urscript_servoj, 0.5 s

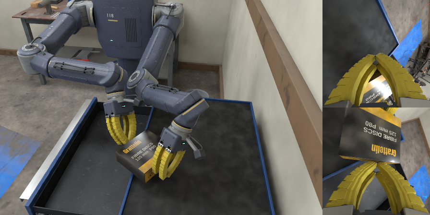R joints 85 6 -89 87 -150 82 3, 697 143 1039, 54 27 -79, 77 -54 34, 0. L joints 69 -13 51 68 21 -130 69, 810 281 1031, 38 -32 -87, 71 -50 50, 0. Camera 1339 349 1689, -80 -10 -60, -13 99 0
servoj([1.4779, 0.1129, -1.5608, 1.5238, -2.6251, 1.4241, 0.0545]) # right
rq_move(255) # right
servoj([1.1970, -0.2331, 0.8909, 1.1897, 0.3686, -2.2628, 1.2036]) # left
rq_move(255) # left

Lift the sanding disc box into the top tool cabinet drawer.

servoj([1.4616, 0.3173, -1.5598, 1.6739, -2.6792, 1.4662, 0.1140]) # right
servoj([1.1907, -0.3210, 0.7654, 1.0269, 0.3497, -2.1102, 1.2212]) # left
